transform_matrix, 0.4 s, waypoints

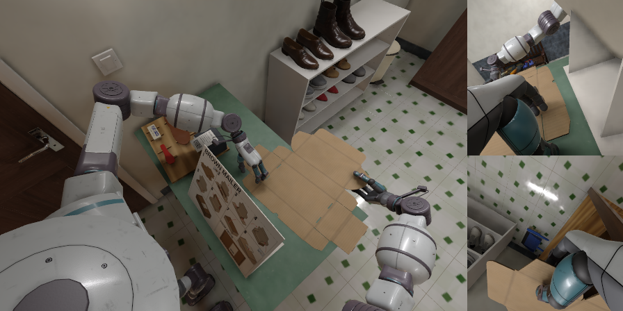R 933 -60 799, 6 100 0, -2 0 -100, 14, tips 22 38 153, 29 72 155, 6 74 155. L 574 237 829, -15 -23 -96, -20 96 -20, 69, tips 21 -13 153, 30 -102 155, 6 -102 155. Base. Camera 303 -97 1735, 26 44 -86, 79 -61 -7
right matrix: 0.998 -0.017 0.055 0.933 -0.055 -0.001 0.998 -0.060 -0.017 -1.000 -0.002 0.799; gripper: 0.014; thumb: 0.022 0.038 0.153; index: 0.029 0.072 0.155; middle: 0.006 0.074 0.155
left matrix: -0.968 -0.200 -0.153 0.574 -0.162 0.960 -0.230 0.237 0.193 -0.197 -0.961 0.829; gripper: 0.069; thumb: 0.021 -0.013 0.153; index: 0.030 -0.102 0.155; middle: 0.006 -0.102 0.155
base: 0.000 0.000 0.000

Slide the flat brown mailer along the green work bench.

right matrix: 0.998 -0.018 0.055 0.933 -0.055 -0.001 0.998 -0.060 -0.018 -1.000 -0.002 0.798; gripper: 0.001; thumb: 0.021 0.045 0.154; index: 0.029 0.065 0.155; middle: 0.006 0.065 0.155
left matrix: -0.968 -0.199 -0.152 0.574 -0.159 0.957 -0.241 0.236 0.194 -0.209 -0.959 0.826; gripper: 0.068; thumb: 0.021 -0.014 0.153; index: 0.029 -0.103 0.155; middle: 0.006 -0.103 0.155
